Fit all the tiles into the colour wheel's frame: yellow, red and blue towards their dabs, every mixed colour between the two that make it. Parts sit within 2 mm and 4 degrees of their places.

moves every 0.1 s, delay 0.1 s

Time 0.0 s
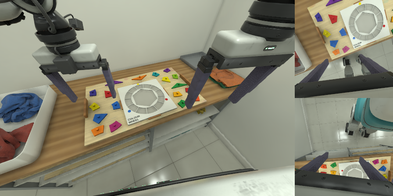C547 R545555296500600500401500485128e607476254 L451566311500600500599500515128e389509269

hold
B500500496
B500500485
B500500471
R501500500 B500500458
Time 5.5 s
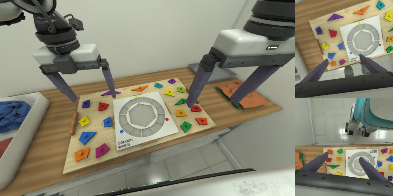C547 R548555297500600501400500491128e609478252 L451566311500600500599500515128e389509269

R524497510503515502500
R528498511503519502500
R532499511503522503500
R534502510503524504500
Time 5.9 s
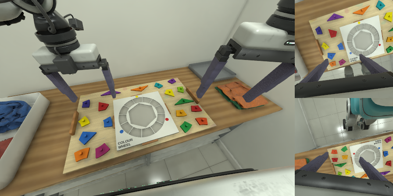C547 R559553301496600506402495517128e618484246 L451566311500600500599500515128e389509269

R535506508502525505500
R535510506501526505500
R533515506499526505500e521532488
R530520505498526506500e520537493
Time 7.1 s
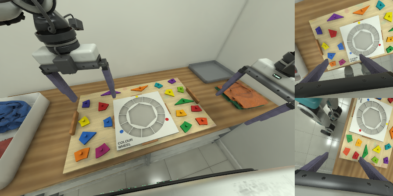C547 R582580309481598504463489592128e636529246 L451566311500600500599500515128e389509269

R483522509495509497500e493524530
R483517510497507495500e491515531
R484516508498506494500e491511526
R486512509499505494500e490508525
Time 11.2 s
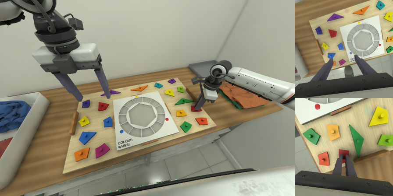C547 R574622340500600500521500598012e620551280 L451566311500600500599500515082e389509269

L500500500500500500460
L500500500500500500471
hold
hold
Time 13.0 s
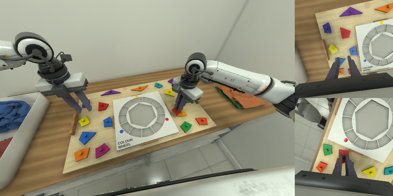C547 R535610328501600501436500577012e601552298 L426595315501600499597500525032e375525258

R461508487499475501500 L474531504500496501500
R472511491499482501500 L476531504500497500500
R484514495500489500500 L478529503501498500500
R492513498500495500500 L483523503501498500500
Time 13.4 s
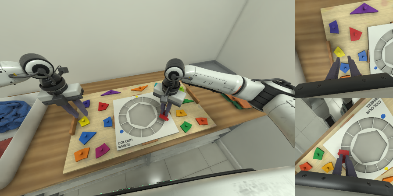C547 R520613323500600500415500552012e592554302 L416607316500600500596500529032e373529255

R497510499 L490514502500498500500
R500506500500500501500 L494507501
L497503500
hold
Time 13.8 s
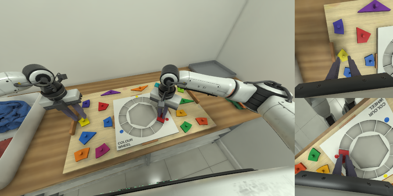C547 R518618322500600500412500548012e591557302 L410614317500600500595500532032e372532253

hold
R500501501 L501505501
R500503501 L501511501
R500505500 L500516500e501503502
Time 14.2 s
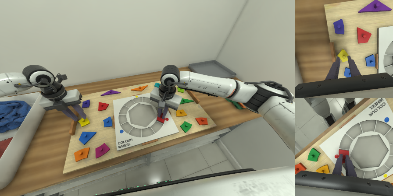C547 R518618322500600500412500548012e591557302 L410615317500600500595500532032e372533254

R500505500 L500516500e501502502
R500505500 L500511501
R500504500 L500507500
R500502500 L500503500
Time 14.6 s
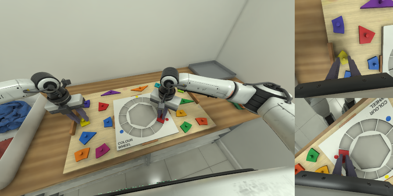C547 R518621322500600500412500548012e591558301 L410622317500600500595500532032e373535255

hold
hold
R500500500500500500520 L500500500500500500468
hold
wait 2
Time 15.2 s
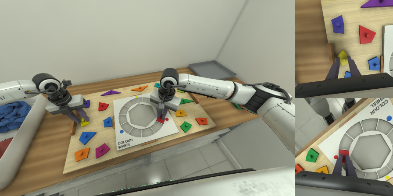C547 R518621322500600500412500548015e591558301 L410622317500600500595500532032e373535255

hold
hold
L500499500
R500496500 L500494500
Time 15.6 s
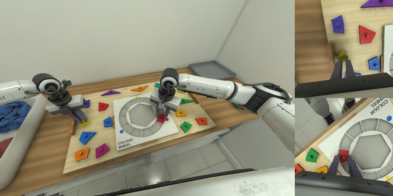C547 R518621322500600500412500548032e591558301 L410622317500600500595500532012e373535255

R501491500 L501487501
R504485499500502500500 L506480503500498500500
R509482499500506500500 L514476507500494500500
R517484499500511500500 L527479514500489500500
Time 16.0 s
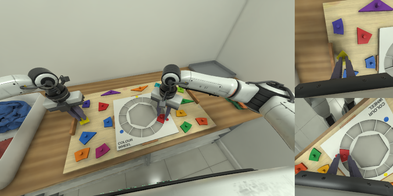C547 R520615322500600500415500552032e593555301 L413614319500600500593500536012e374532256

R525489498500516500500 L539485520500484500500
R532495498500520500500 L549492526500480500500
R536499497500522500500 L555497529500478500500e538497542
R537500497500523500500 L557500530500477500500e544498541
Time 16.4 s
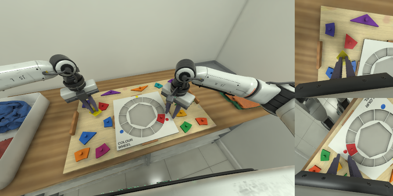C547 R534612321500600501433499574032e604554295 L434610329500600499579501561012e387531272

R537500498500524500500 L557501530501477500500e547501537
R537500497499524500500 L557501530501477500500e550503532
R537499498500523500500 L557500531501477499500e555503529
R537501497500523499500 L556500531501477499500
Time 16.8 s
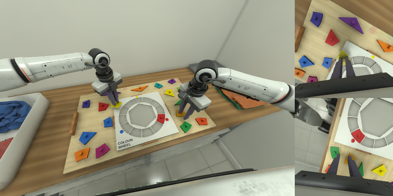C547 R550611320500600501464499593032e617551284 L459610343500600499553501585012e410531288

R537500498500523500500e523488474 L554501530502477500500
R537502497499523500500 L547506525502480500500
R536503497500523500500 L537511521501485500500
R532505498500521500500 L523515514501490499500
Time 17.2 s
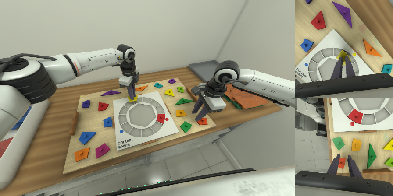C547 R566613319500600501499499600032e626546273 L480613354500600499526501597012e436535294

R528505498500518500500 L511515508501495499500
R520503499500512500500 L503512504501498500500
R512502499500507499500 L500508501
R505501500500504499500
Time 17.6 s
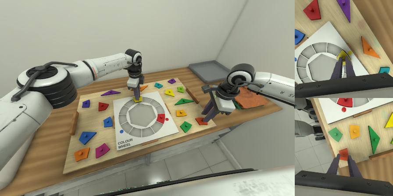C547 R575614319500600501518499598032e630544267 L483618356500600500521500598012e442538294

hold
hold
R500500500 L500500500
R500501500
R499506500 L500502500
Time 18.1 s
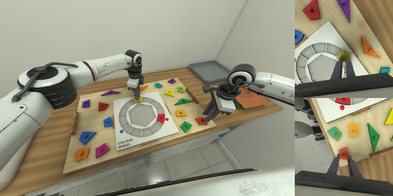C547 R576614319500600501521499598032e630544266 L483618356500600500521500598012e442539294

R499512500 L500503500
R500515500 L500504500
R500516500500499501500 L500505500
R499512500 L500506500
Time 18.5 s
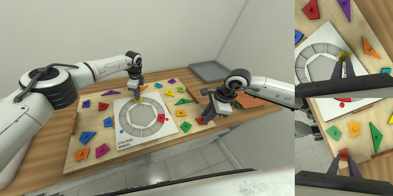C547 R576620319500600500520500598032e630545266 L483620356500600500521500598012e442540294

R500507500500500500500 L500505500
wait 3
R500500500500500500468 L500501500500500500520
hold
hold
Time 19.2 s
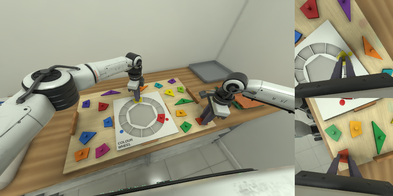C547 R576622319500600500520500598032e629546266 L483621356500600500521500598012e442540294

hold
hold
hold
hold
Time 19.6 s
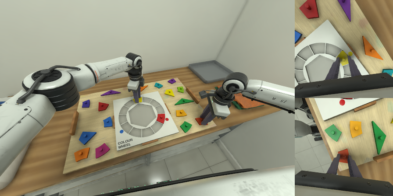C547 R576622319500600500520500598032e629546266 L483621356500600500521500598032e442541294

hold
hold
hold
R500497500 L500497500
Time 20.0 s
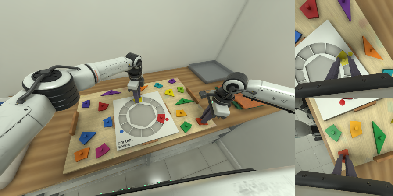C547 R576622319500600500520500598012e629546266 L483621356500600500521500598032e442541294

R500491500 L500493500
R497484501500502500500 L498488499500499500500
R491477503500506500500 L493483498500496500500
R480477506500512500500 L485482497500492500500
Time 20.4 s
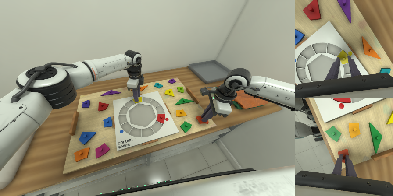C547 R574616319500600500524500597012e629545267 L482616355500600500518500598032e439537294

R468482510500520500500 L476486495500487500500
R457489513499527500500 L468492493500483500500
R450495516500532500500e467513542 L462497492500479500500
R446499517501535500500e461512542 L459499492499477500500
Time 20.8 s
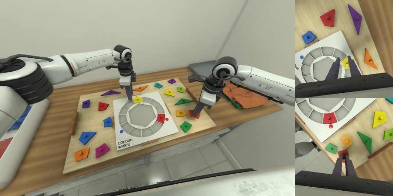C547 R556610325500600500559500581012e618550283 L468612353500600501493499600032e424533292

R445500517501536500500e458511539 L459500491499477499500
R446501517500536501500 L459501491500478500500
R446501517501536501500 L458501491500478500500
R450504515501533500500 L459501491499477500500
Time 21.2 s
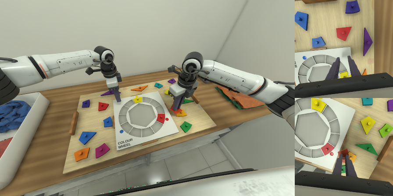C547 R532610332500600500593500538012e598555298 L450612349500600501459499591032e408532287

R459508513501527500500 L459502491499477500500
R471511510501520501500 L461504491500479500500
R484514506501512501500 L465505492500482500500
R493513502500505500500 L473504494499486500500
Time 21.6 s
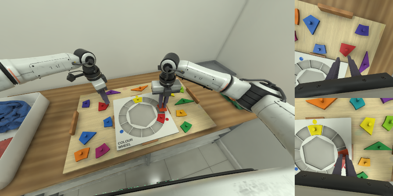C547 R518615336500600500600500507012e586558304 L433613345500600501432500573032e396532280

R498510501 L483503497499490501500
R499506500 L491502499500495501500
L496501499500498500500
hold
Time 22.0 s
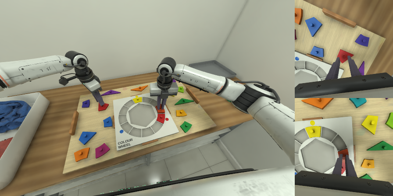C547 R518618336500600500600500506012e585559303 L428614344500600500425500566032e393532278

hold
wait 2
R500501500 L500505501
R500503501 L500511501
R500505501500501500500 L500516501
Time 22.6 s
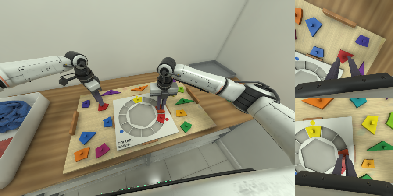C547 R518618336500600500600500506012e585559303 L428616344500600500425500566032e394533279

R500505500 L500516500
R500505500 L500512500
R500504500 L500507500
L500503500
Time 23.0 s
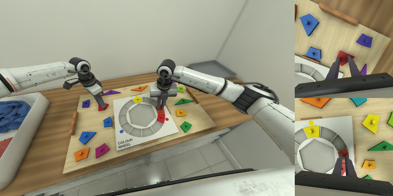C547 R518620337500600500600500505012e585560303 L428621344500600500425500566032e394536279

hold
hold
R500501500500500500520 L500500500500500500468
hold
hold
